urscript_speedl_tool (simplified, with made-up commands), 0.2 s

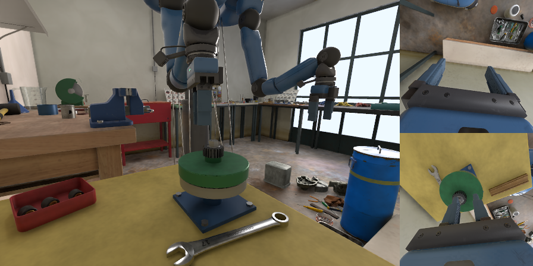R 5 55 412, 1 100 -9, -23 10 97, 32. L 477 86 731, 0 100 0, 88 0 48, 94. Base. Camera 248, 0 20 98, 100 -1 0

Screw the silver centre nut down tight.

right: speedl(in_tool([0.103, 0.156, -0.083, 0.35, 0.02, 0.01]), a=5)
right: rq_move(92)
left: speedl(in_tool([0.000, 0.000, 0.000, 0.00, 0.00, 0.00]), a=5)
left: rq_move(0)
set_base([0.000, 0.000, 0.00])
